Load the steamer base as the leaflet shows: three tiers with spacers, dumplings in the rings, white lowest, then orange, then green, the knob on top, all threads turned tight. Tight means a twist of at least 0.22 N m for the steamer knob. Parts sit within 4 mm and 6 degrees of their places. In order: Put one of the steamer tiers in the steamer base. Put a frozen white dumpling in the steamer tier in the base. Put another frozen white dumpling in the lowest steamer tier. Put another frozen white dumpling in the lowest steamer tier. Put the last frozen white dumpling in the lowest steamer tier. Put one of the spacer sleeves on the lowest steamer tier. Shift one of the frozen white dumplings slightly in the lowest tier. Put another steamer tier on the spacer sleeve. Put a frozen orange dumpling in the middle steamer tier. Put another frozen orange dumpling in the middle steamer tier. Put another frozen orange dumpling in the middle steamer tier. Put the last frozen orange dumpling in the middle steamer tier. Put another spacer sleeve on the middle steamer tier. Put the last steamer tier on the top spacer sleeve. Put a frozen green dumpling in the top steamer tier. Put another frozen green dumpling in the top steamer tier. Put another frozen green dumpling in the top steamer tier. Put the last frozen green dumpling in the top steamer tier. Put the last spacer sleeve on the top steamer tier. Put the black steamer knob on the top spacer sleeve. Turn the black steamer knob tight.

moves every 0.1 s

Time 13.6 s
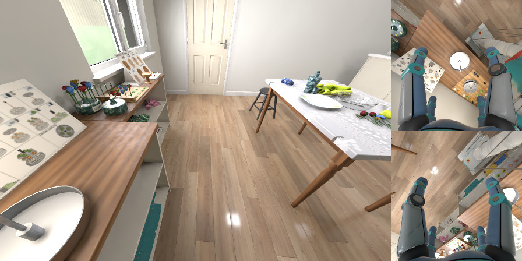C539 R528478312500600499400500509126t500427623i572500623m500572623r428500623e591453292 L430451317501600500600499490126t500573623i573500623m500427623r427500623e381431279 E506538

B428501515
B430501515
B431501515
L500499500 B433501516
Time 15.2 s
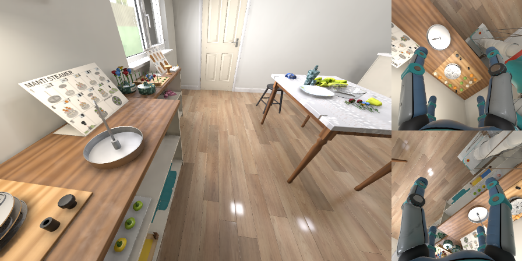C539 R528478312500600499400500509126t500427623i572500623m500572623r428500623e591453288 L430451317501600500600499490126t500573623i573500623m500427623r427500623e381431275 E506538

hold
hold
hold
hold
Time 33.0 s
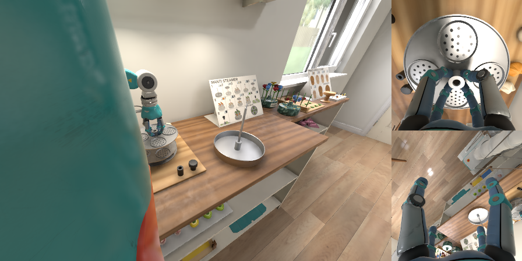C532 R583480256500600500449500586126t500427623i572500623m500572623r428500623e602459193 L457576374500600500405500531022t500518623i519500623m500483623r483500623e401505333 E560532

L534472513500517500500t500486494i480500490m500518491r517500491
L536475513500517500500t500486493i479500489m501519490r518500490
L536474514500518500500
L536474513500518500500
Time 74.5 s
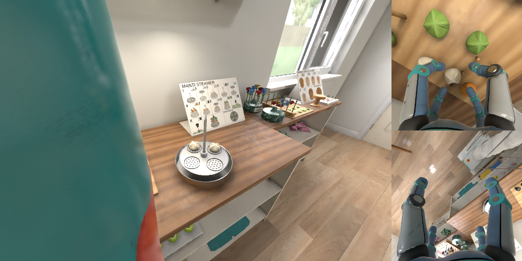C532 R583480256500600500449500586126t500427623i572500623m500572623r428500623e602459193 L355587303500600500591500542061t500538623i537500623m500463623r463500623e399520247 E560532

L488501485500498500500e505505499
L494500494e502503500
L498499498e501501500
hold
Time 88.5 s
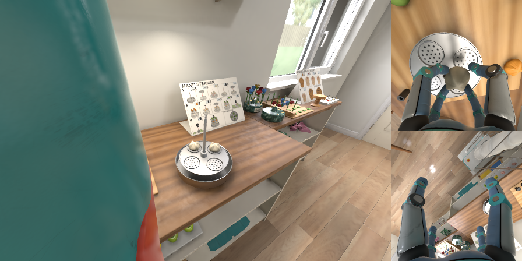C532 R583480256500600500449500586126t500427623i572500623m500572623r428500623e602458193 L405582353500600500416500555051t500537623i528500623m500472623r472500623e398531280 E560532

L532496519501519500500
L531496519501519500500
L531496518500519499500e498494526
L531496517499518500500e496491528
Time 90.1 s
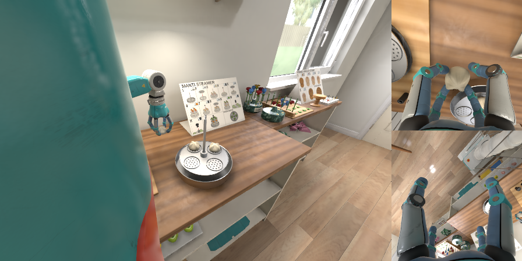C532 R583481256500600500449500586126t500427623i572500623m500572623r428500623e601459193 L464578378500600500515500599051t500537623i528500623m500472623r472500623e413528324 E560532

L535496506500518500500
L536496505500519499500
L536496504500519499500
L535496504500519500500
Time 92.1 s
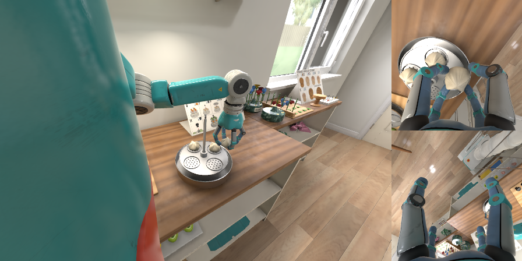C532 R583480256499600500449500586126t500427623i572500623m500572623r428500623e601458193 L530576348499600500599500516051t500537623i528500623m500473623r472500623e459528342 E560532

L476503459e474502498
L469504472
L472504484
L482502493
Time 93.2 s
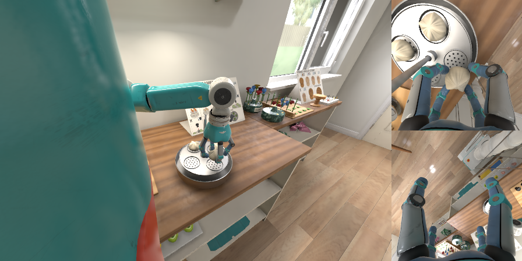C532 R583480256500600500449500586126t500427623i572500623m500572623r428500623e601458193 L518578338499600500599501516051t500537623i528500623m500473623r472500623e446528340 E560532

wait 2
L499501500
L500512504500500499500
L500523508
L500525507
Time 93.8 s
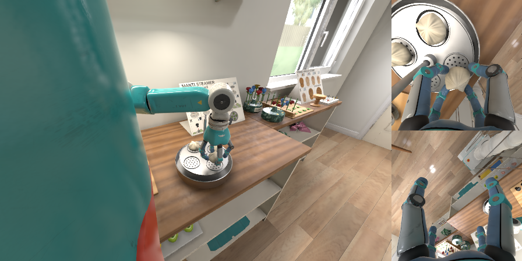C532 R583480256500600500449500586126t500427623i572500623m500572623r428500623e601458193 L518583340500600500599500516051t500537623i528500623m500473623r472500623e445529340 E560532

L500521503
L500512501
hold
hold
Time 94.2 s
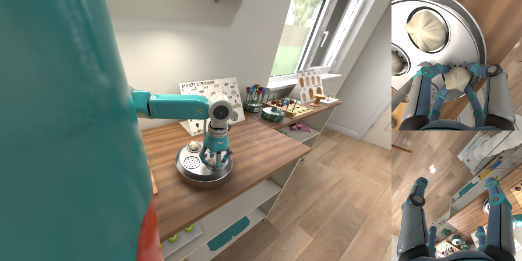C532 R583480256500600500449500586126t500427623i572500623m500572623r428500623e601458193 L518590341500600500599500516051t500537623i528500623m500472623r472500623e446531338 E560532

L499498499
hold
hold
hold
Li501500500m500499500r499500500
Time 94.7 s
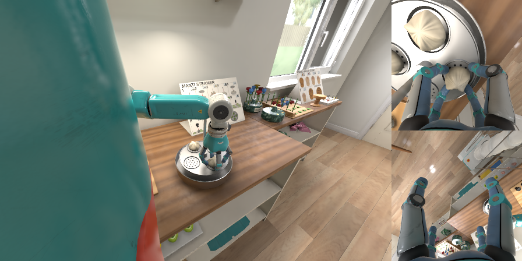C532 R583480256500600500449500586126t500427623i572500623m500572623r428500623e601458193 L518589340500600500599500516051t500537623i528500623m500472623r472500623e446531338 E560532

Li506500500m500494500r494500500
Li509500500m500491500r491500500
Lm500492500
hold
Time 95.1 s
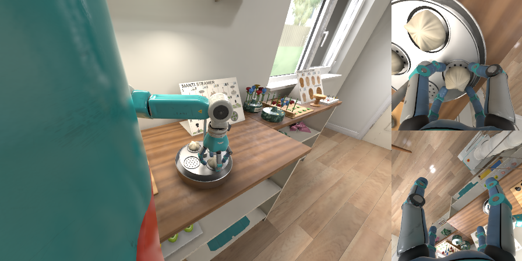C532 R583480256500600500449500586126t500427623i572500623m500572623r428500623e601458193 L518589340500600500599500516059t500537623i536500623m500465623r464500623e445531338 E560532

L499495500
L500481500
L504469501e504494506
L519469503e519496506
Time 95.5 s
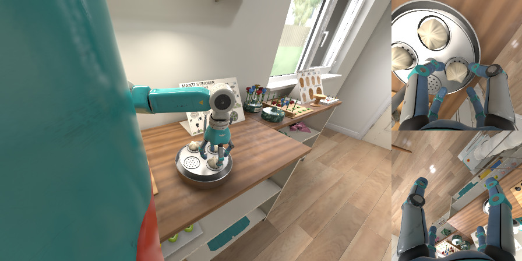C532 R583480256500600500449500586126t500427623i572500623m500572623r428500623e601459193 L520581341500600500599500516060t500537623i537500623m500463623r463500623e446529340 E560532

L531477509e532496507
L527486527e528492510
L513494543e515488511
L499498552500499500500
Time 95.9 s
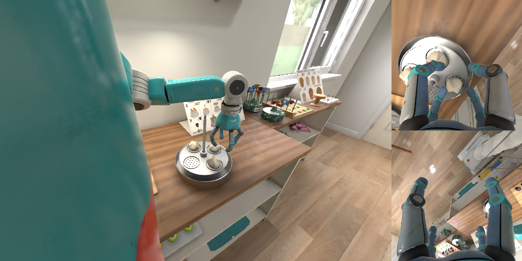C532 R583480256499600500449500586126t500427623i572500623m500572623r428500623e601459193 L528576354500600500599500516060t500537623i537500623m500463623r463500623e456525344 E560532

L489499551500497500500
L478498547500494500500
L468499540500491499500
L458499532500489499500e468494502
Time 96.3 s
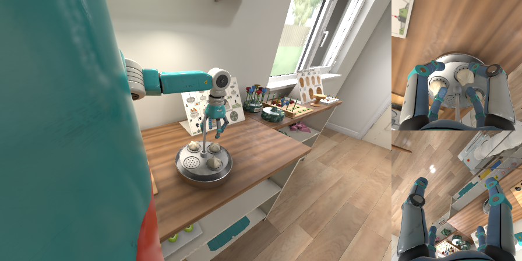C532 R583481256499600500449500586126t500427623i572500623m500572623r428500623e601458193 L518576374501600499596500527060t500537623i537500623m500463623r463500623e451520348 E560532

L452499525500487500500
L449499518501486500500
L449500514501486500500
L448501509500486500500
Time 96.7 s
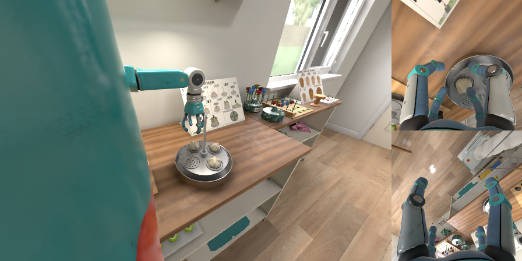C532 R583480256499600500449500586126t500427623i572500623m500572623r428500623e601458193 L496577382501600500589499546060t500537623i537500623m500463623r463500623e435517347 E560532

L446502505500485500500e458493488
L445502501500486500500e458493484
L445502498500486500500e460492483
L446502497500486500500e462490482
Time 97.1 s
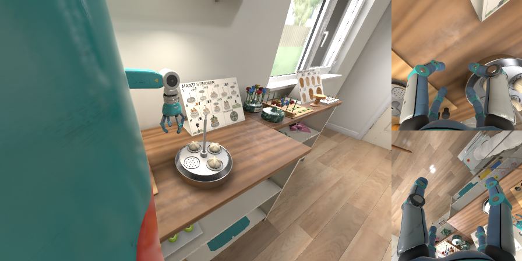C532 R583480256499600500449500586126t500427623i572500623m500572623r428500623e601458193 L473578382501600500577499564060t500537623i537500623m500463623r463500623e416513341 E560532

L447503496500486500500e464490480
L446503494500486500500e465491477
L447503491500486500500e468492475
L447503489500486500500e469491473
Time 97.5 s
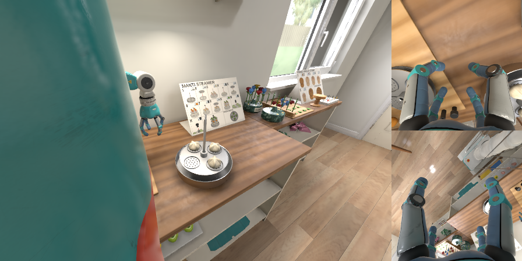C532 R583480256499600500449500586126t500427623i572500623m500572623r428500623e601459193 L449580379501600500561499579060t500537623i537500623m500463623r463500623e401509331 E560532

L447502489500486500500e472492472
L447503487499486501500
L449502485500486501500
L448503483500486500500
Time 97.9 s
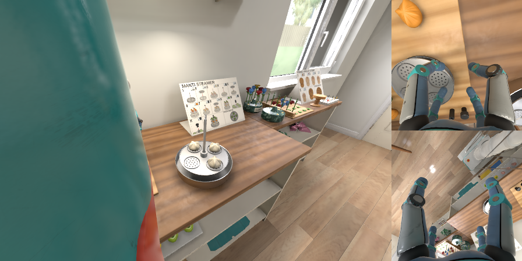C532 R583480256499600499449500586126t500427623i572500623m500572623r428500623e601459193 L427581373500600500543499590060t500537623i537500623m500463623r463500623e389505318 E560532

L449503482500486500500
L450502481500486500500
L450502479500486500500
L451503478500486500500e488497467
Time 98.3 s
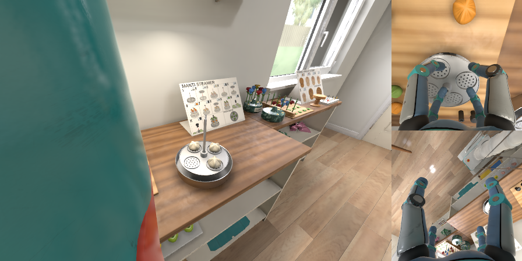C532 R583480256500600500449500586126t500427623i572500623m500572623r428500623e601459193 L405582364501600500523500597060t500537623i537500623m500463623r463500623e381501304 E560532

L452503476500486500500e491500466
L453502475500486500500e496509462
L454502474500486500500e502519459
L456503472500487500500e507524459
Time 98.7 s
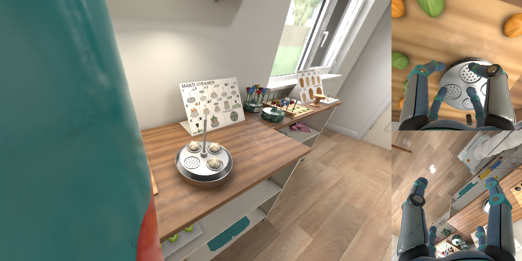C532 R583481256500600500449500586126t500427623i572500623m500572623r428500623e602459193 L385584353501600501502499600060t500537623i537500623m500463623r463500623e379504287 E560532

L456503471500487501500e511524463
L456502469500486501500e512521467
L457502467500486500500e509513473
L458503466500486500500e509510477
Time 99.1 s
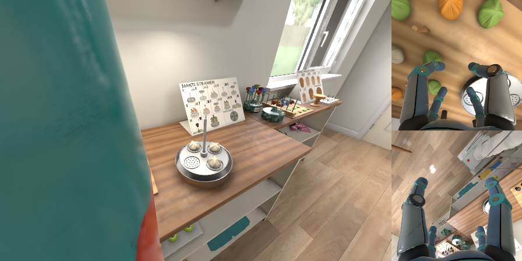C532 R583480256500600500449500586126t500427623i572500623m500572623r428500623e601459193 L366585339501600501481499598060t500537623i537500623m500463623r463500623e384513272 E560532

L459503465500486501500e507505480
L461503464500486501500e507506483
L462502463500486500500e506506486
L464503464500487500500e503502489
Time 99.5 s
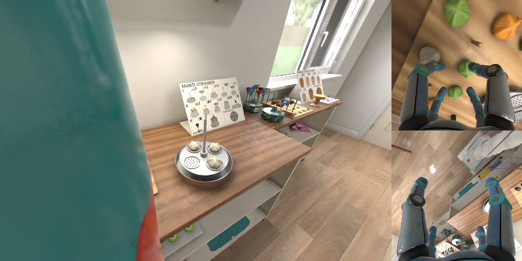C532 R583481256500600500449500586126t500427623i572500623m500572623r428500623e601459193 L349587323501600501461500592060t500537623i537500623m500463623r463500623e387515265 E560532

L466502467499488501500e500497492
L474501475499490501500
L483500483500493500500
L490500490
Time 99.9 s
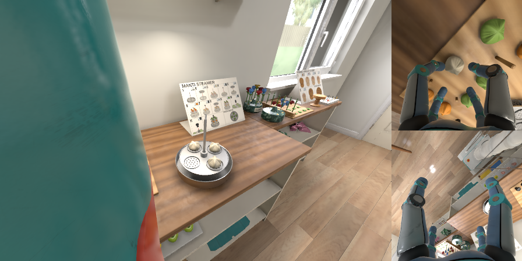C532 R583480256500600500449500586126t500427623i572500623m500572623r428500623e601458193 L339588313500600501450500586060t500537623i537500623m500463623r463500623e387514262 E560532

L496499496500499500500
L499499500
hold
hold
L500499500
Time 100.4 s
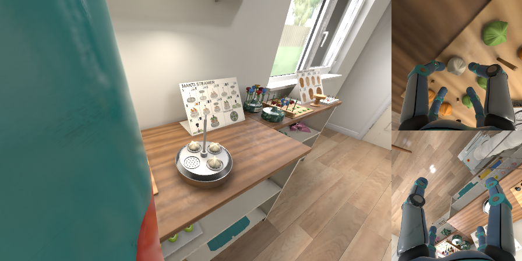C532 R583480256500600500449500586126t500427623i572500623m500572623r428500623e601458193 L339588312500600500449500586060t500537623i537500623m500463623r463500623e387514262 E560532

hold
L500501500t500502500i501500500m500498500r498500500
L500510500
L499519501500500501500r499500500
L499522501i501500500
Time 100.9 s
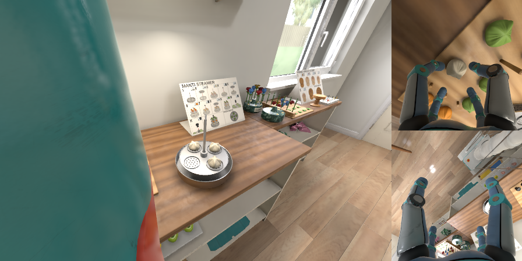C532 R583480256500600500449500586126t500427623i572500623m500572623r428500623e601458193 L338592313500600500449500586063t500538623i538500623m500462623r462500623e387515264 E560532

L500520500
L500517499
L500514500
L500507500
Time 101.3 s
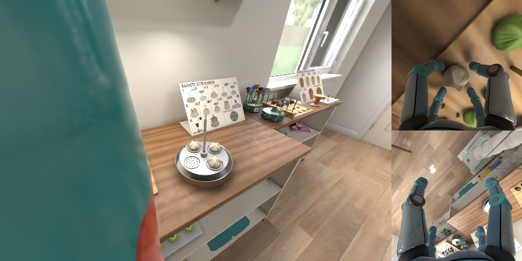C532 R583480256500600500449500586126t500427623i572500623m500572623r428500623e601458193 L339600313500600500449499586063t500538623i538500623m500462623r462500623e388518268 E560532

hold
hold
Li499500500m500501500
Lt500495500i495500500m500505500r505500500
hold
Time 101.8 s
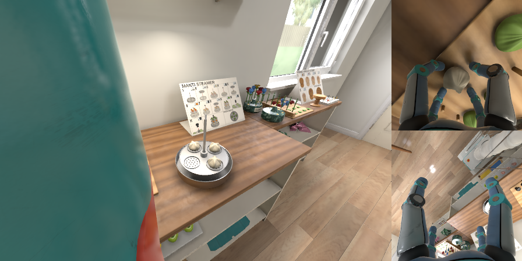C532 R583480256500600500449500586126t500427623i572500623m500572623r428500623e601458193 L339601313500600500449499586062t500538623i537500623m500463623r462500623e388519268 E560532

Li495500500m500505500
Lt500495500i495500500m500505500r505500500
Li495500500m500505500r505500500
Lt500496500i495500500m500505500
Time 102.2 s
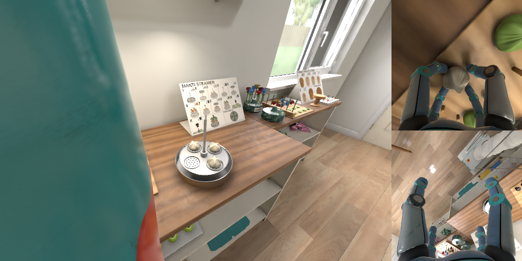C532 R583480256500600500449500586126t500427623i572500623m500572623r428500623e601458193 L339601313500600500449499586049t500531623i531500623m500469623r468500623e388519268 E560532

Lt500496500i495500500m500505500r505500500
Lt500496500i499500500m500502500r505500500
Lt500498499i497500499m500503499r503500499
Li496500499m500504499
L500490500
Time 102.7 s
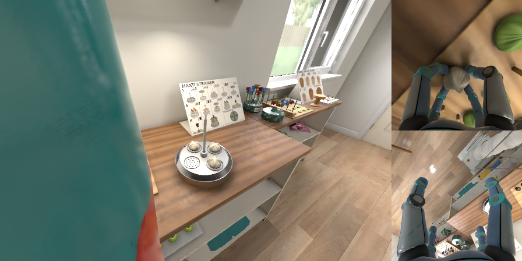C532 R583480256500600500449500586126t500427623i572500623m500572623r428500623e601458193 L339601313500600500449499586045t500530623i530500623m500471623r471500623e388519268 E560532

L500475500m500503499e497492489
L508466505500501500500e497491485
L521468514500503500500e499493486
L532477523500505500500e501498491
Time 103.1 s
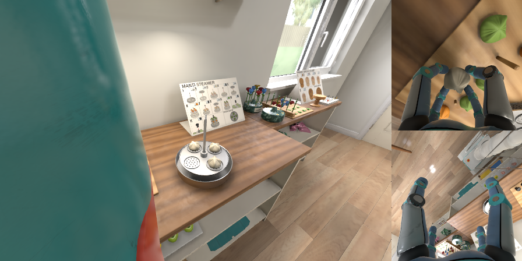C532 R583481256500600500449500586126t500427623i572500623m500572623r428500623e602459194 L343589316499600500451499587045t500530623i529500623m500471623r471500623e388515263 E560532

L539487527500506499500e503504498
L542493529500506499500e504508504
L545495530500506500500
L545496528500506500500
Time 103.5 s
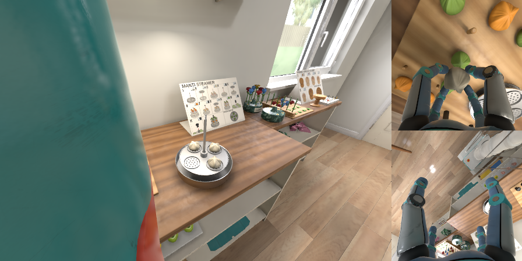C532 R583481256500600500449500586126t500427623i572500623m500572623r428500623e602459193 L361585328499600500459499591045t500530623i529500623m500471623r471500623e389518263 E560532

L545495526500506500500
L547495524500507499500e505511512
L546495522500507499500e506512513
L548495520500506500500e507512514
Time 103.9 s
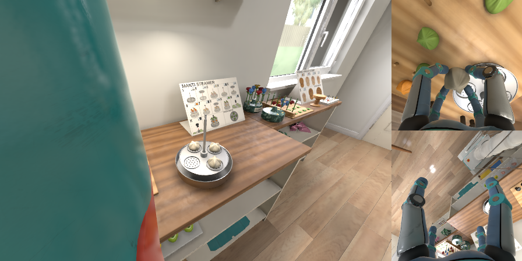C532 R583480256500600500449500586126t500427623i572500623m500572623r428500623e601459193 L381584339500600500469500595045t500530623i529500623m500471623r471500623e391522268 E560532

L549494518500506500500e507511515
L550494517500506500500e508512516
L550495515500506500500
L551495512500507499500
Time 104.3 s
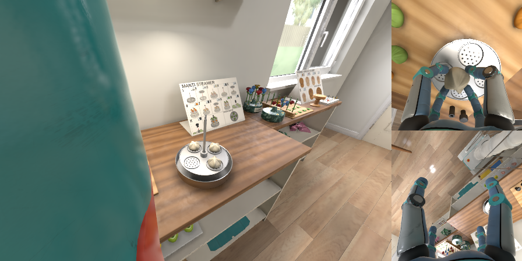C532 R583481256500600500449500586126t500427623i572500623m500572623r428500623e601459193 L402582346499600500477500597045t500530623i529500623m500471623r471500623e394527275 E560532

L551495510500507499500
L551495508500506500500e507508521
L551494506500506500500e502502525
L552494504500506499500t500499500e497495529
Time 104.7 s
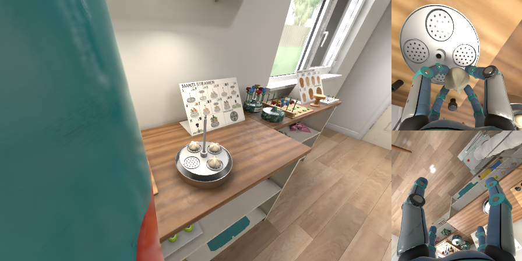C532 R583480256500600500449500586126t500427623i572500623m500572623r428500623e601459193 L425580350499600500487500599045t500530623i529500623m500471623r471500623e397530284 E560532

L552494502500506499500e497493534
L552494500500507499500e501494537
L552495498500507499500e507497537
L552494496500506500500e511498538
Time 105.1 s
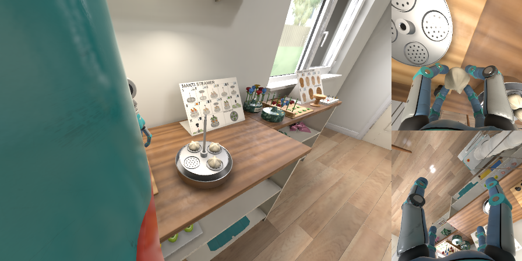C532 R583480256500600500449500586126t500427623i572500623m500572623r428500623e601458193 L448578351500600500497500600045t500530623i529500623m500471623r471500623e397528299 E560532

L551494494500506500500e514497540
L551494491500506499500e519498539
L550495490500505499500e524500538
L551497488500504500500e529500539
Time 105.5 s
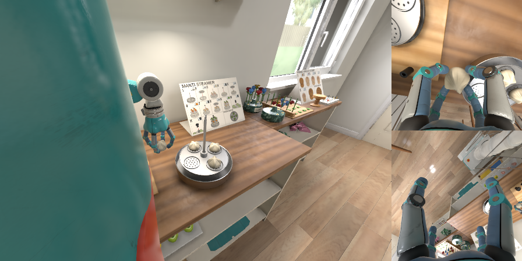C532 R583480256500600500449500586126t500427623i572500623m500572623r428500623e601459193 L470576348500600501506499600045t500530623i529500623m500471623r471500623e405527316 E560532

L551499487500503500500e534502536
L549500487499502499500e537503531
L545502486499501499500e537502527
L537502488e533502520
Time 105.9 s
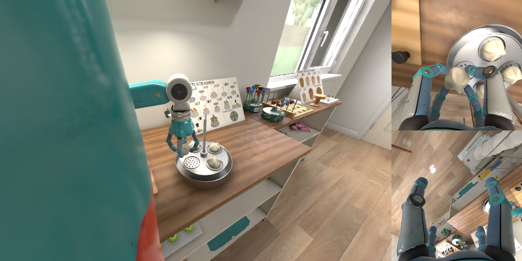C532 R583480256500600500449500586126t500427623i572500623m500572623r428500623e601458193 L492577342500600500509500600045t500530623i529500623m500471623r471500623e420528331 E560532

L527501491e525505510
L517500494
L507499497
L502499499
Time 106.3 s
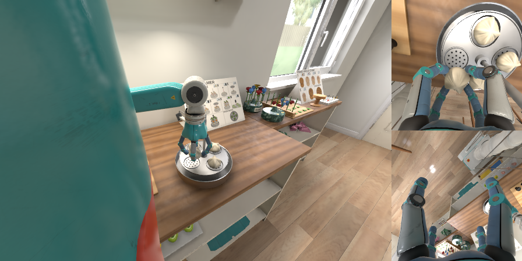C532 R583480256500600500449500586126t500427623i572500623m500572623r428500623e601458193 L500578340500600500509500600045t500530623i528500623m500471623r471500623e428529333 E560532

hold
hold
Li497501499r502501500
Li497501499r502501500
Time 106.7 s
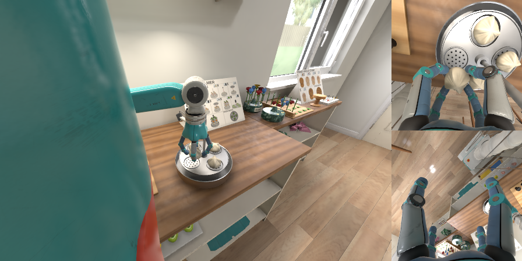C532 R583480256500600500449500586126t500427623i572500623m500572623r428500623e601458193 L500578340500600500509500600045t500530623i528500623m500471623r471500623e428530333 E560532

Li497501499r502501500
Lt500498500i498501499r502501500
Li498501499
Li498501499r502501499
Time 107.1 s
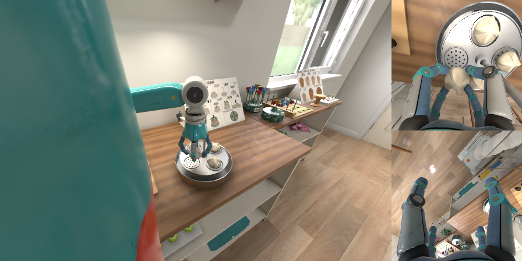C532 R583480256500600500449500586126t500427623i572500623m500572623r428500623e601458193 L500578340500600500509500600045t500529623i528500623m500471623r471500623e428530333 E560532

Lr502501499
Li497501499r502501499
L497504502i497501499
L493513505i497501499
